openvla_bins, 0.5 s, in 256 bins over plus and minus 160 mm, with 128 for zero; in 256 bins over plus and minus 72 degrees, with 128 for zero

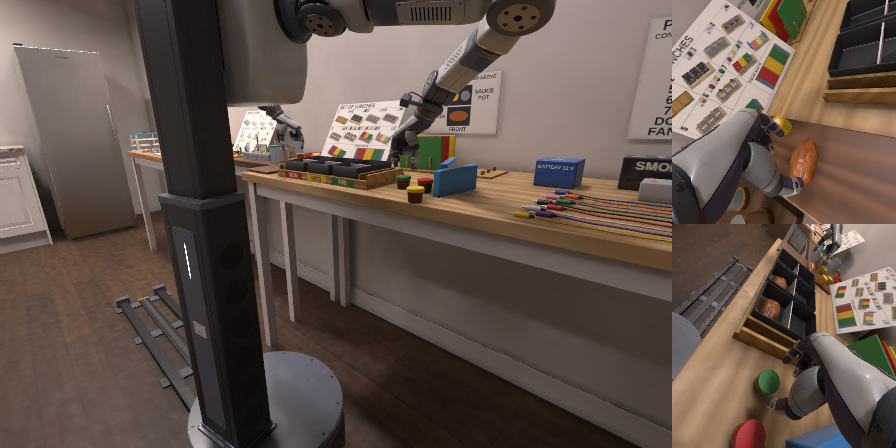R 197 -174 989, 4 95 30, -55 -23 80, 36, tips 15 12 124, 15 81 125, 6 43 74, -10 40 66, -21 39 60. L -190 -341 1500, 3 96 29, -100 2 1, 46, tips 15 -5 125, 15 -88 125, 6 -44 74, -10 -40 66, -21 -39 60. Base. Camera 1069, -4 -95 -30

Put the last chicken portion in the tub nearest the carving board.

128 128 128 128 128 128 95 128 128 128 128 128 128 128 128 128 128 128 128 128 128 128 126 137 137 128 128 128 119 128 128 128 128 128 128 128 128 128 128 128 128 128 128 128 128 128 128
